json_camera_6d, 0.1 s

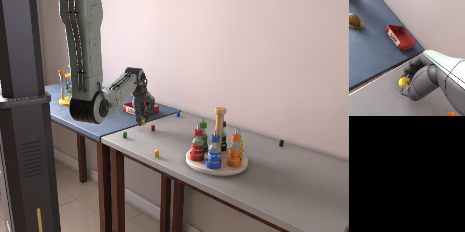R -149 20 1515, -3 94 33, 30 -31 90, 21, tips 20 35 148, 31 76 150, 8 75 149, -13 49 71. Base. Camera 561, 4 -95 -32
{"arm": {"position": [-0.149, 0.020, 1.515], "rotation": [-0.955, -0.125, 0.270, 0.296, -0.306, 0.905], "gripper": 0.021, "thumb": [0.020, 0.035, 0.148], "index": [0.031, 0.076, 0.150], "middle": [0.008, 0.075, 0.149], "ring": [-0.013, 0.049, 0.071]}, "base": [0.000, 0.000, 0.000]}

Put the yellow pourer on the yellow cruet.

{"arm": {"position": [-0.105, 0.003, 1.485], "rotation": [-0.955, -0.131, 0.268, 0.296, -0.321, 0.900], "gripper": 0.006, "thumb": [0.022, 0.060, 0.140], "index": [0.028, 0.062, 0.146], "middle": [0.007, 0.062, 0.144], "ring": [-0.013, 0.050, 0.068]}, "base": [0.000, 0.000, 0.000]}
